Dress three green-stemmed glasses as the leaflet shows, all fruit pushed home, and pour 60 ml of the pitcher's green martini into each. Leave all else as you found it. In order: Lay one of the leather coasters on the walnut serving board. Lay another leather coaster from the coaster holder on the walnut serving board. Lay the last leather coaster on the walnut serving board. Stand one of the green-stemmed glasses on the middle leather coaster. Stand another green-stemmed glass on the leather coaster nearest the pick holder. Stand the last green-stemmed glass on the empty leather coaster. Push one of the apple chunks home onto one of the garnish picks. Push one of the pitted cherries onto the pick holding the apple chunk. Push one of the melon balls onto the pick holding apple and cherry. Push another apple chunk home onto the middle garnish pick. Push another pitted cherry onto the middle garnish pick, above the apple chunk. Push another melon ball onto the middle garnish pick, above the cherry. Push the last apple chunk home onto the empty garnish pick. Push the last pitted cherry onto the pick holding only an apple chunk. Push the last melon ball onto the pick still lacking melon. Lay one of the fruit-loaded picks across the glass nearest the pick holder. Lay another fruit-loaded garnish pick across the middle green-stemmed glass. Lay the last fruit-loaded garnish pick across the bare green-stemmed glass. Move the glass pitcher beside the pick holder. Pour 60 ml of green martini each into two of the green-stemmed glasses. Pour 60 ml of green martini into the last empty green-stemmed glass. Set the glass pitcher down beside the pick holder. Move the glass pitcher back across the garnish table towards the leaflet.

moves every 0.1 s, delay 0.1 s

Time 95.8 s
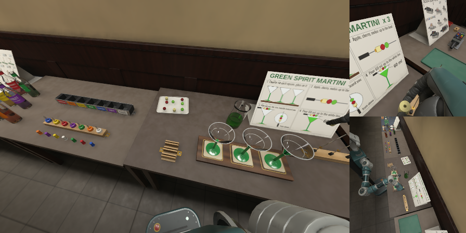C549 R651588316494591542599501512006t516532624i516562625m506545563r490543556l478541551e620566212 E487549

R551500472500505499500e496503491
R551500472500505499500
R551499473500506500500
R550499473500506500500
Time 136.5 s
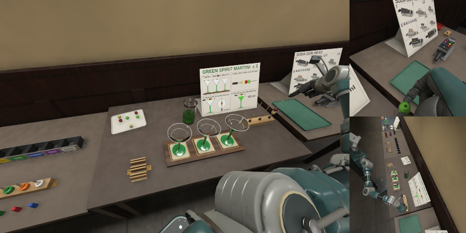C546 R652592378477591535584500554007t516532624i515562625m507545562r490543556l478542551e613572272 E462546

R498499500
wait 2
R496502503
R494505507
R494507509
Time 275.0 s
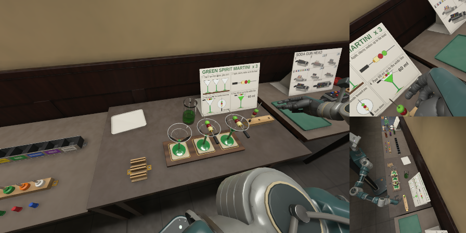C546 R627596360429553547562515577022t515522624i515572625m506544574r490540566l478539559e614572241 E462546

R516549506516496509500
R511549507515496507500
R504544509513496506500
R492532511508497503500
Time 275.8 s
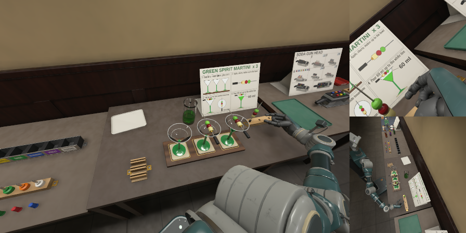C546 R630624367418525552553500585022t515522624i515572625m506544574r490540566l478539559e601603261 E462546

hold
R491501506
R483503511e498503504
R478503514e497504503
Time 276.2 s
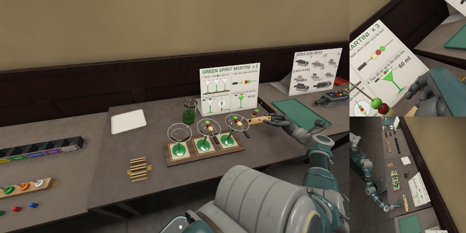C546 R629625368418526552554500584022t515522624i515572625m506544574r490540566l478539559e600603262 E462546

R478502514t500503500i499498500
R479501513t500505500i499496500
R482500510t500505500i500496500
R489500506t500505500i500495500
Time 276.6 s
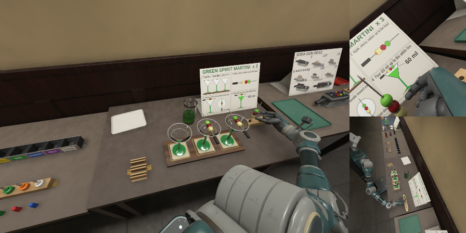C546 R621626373418526552554500584019t515524624i515571625m506544574r490540566l478539559e599605261 E462546

Rt500504500i500495500
Rt500504500
Rt500504500i500495500
Rt500504500i501495500
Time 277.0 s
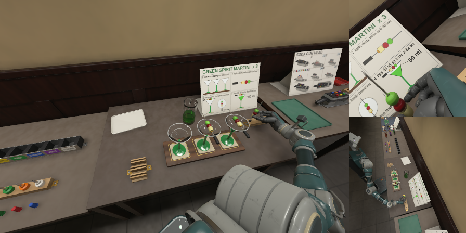C546 R619626375418526552554500584010t515529624i515565625m506544574r490540566l478539559e599606261 E462546

Rt500504500i501495500
R498499499t500502499i500498499
Rt500506498i500494498m500500498r500500499l501500499
Rt501510497i501491497m500500497r500500497l501500497
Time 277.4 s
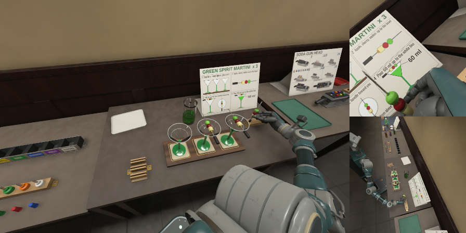C546 R619626375418526552554500584007t515531625i515563626m506544574r490540566l478539559e599606261 E462546

Rm500500497
R499499500t501510497i501491497m500500497r500500497
R499493500t501510497i502490497m500500497r500500497l501500498
R499482500t501511497m500500497l501501498
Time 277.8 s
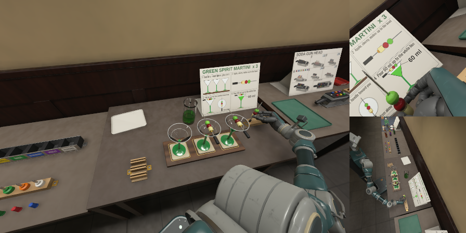C546 R619626375418526552554500584006t515532624i515562625m507544571r490540563l479539556e599606261 E462546

R498471499m500500497r500500497l500500498
R498463499498501499500m500500497r500500497l500500498
R497455499494502497500m500500497l500500498
R496446499490503494500
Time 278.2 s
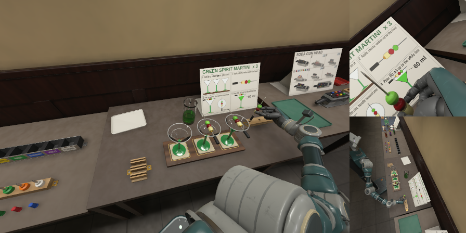C546 R619616374419527552554501584005t515533624i516562625m507544567r490540559l479540554e602602258 E462546

R493442498488504493500m500500497r500501498l500501498
R491442497487504492500e527430488
R487447496486504492500e521427492
R481454494486504493500t502511497i501490497m500501499r499501499l500501499
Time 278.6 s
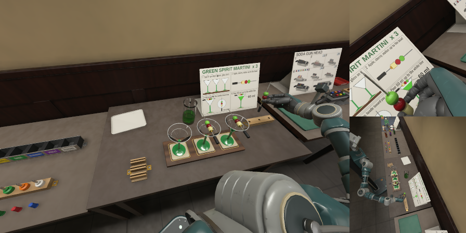C546 R617594374425542551559509580006t515533624i516562625m507544564r491541557l479541551e613579250 E462546

R474463491486505493500
R468470488486504493500
R463477486486504492500r500502499
R458483484486504492500
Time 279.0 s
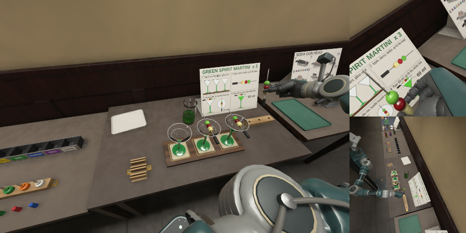C546 R608579370433560545565518574006t516533624i516562625m507545563r490541556l478541551e616551247 E462546

R453488482486505493500
R450492480486505493500e490459505
R448496480486504493500
R447498479486504493500
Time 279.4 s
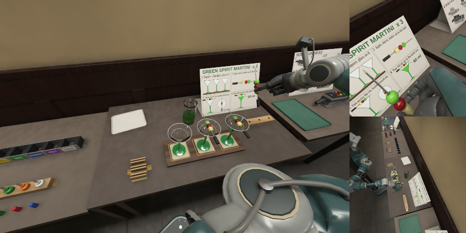C546 R591574362444575535572524565006t516533624i516562625m507545563r490543556l478542550e613529246 E462546

R446500479486504493500e495483522
R446501479485504493500e497491530
R447502480485504493500e495489537
R447505479485504493500e489484544
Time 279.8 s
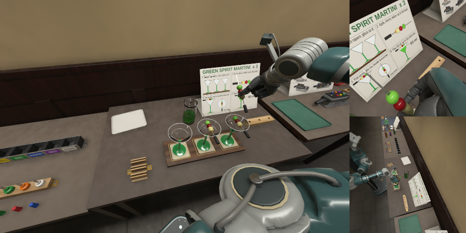C546 R570575353454586523579527555006t516533624i516562625m507545563r490543555l478542550e610520254 E462546

R446507479486504493500e486484549
R446510479486504493500e481485555
R447512480485504493500e478491560
R450514481485504493500
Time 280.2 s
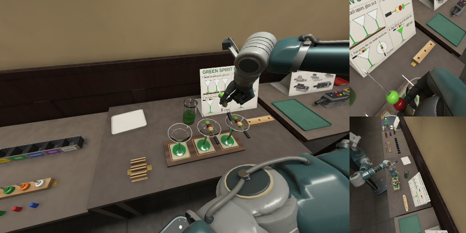C546 R550578344466594508585528544006t516533624i516562625m507545563r490543555l478542550e605513272 E462546

R453515482486504494500
R457516483488504495500
R460516484488504495500
R460516483488504495500
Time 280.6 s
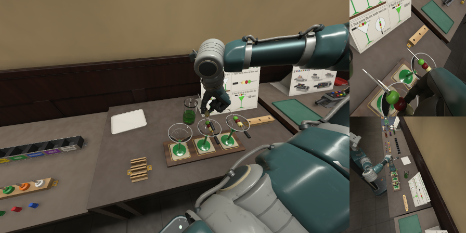C546 R532584335476597492590526534006t516533624i516562625m507545563r490543555l478542550e593512296 E462546

R457517483488504495500
R458517483488503495500
R462515485489503496500e449491526
R472511488491503498500e464498519
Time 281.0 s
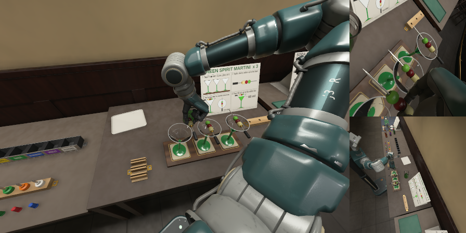C546 R516591328484596477594521525006t516533624i516562625m507545563r490543555l478542550e571504311 E462546

R485505493e483502510
Re496501502
R500499499500500501500
hold
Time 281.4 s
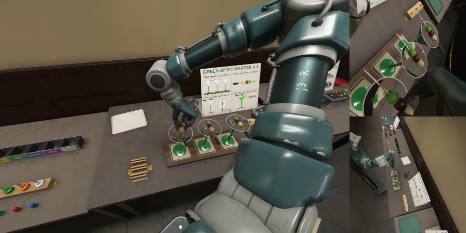C546 R509594325486594470595521521006t516533624i516562625m507545563r490543555l478542550e561503316 E462546

hold
R499508499
R500516499
R500518499
